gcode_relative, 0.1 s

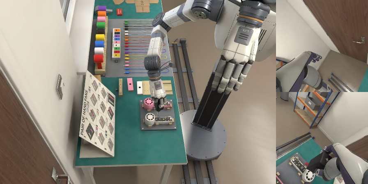R 350 -289 235, 0 2 -100, 75 67 1, 36, tips 16 21 124, 25 71 126, 7 72 125, -10 43 56, -22 41 51. L 597 -69 834, 0 0 -100, -100 0 0, 96, tips 15 12 123, 21 -106 124, 4 -106 125, -13 -107 122, -28 -104 102. Base. Camera 1110 -102 1342, -55 -23 -80, -41 91 2

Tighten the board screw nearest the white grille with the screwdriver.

T1 G91 G1 X1.0 Y-0.4 Z-3.1 A0.0 B0.0 C0.0 S21.2
